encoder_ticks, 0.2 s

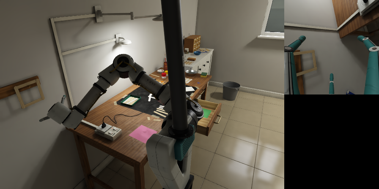R joints 129 -1 -126 98 67 -85 -27, 753 19 1037, 76 -42 -50, -19 60 -78, 175, tips 0 -105 195, 90 52 195, -91 52 195. Torso joints 253. Base. Camera -169 504 1612, 51 -73 -45, -83 -55 -4
3519,2040,617,3162,2812,1082,1743,175,0,-105,195,90,52,195,-91,52,195,253,0,0,2048

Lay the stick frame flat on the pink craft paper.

3527,2042,573,3181,2696,1106,1701,175,0,-105,195,91,53,194,-91,53,195,254,0,0,2048
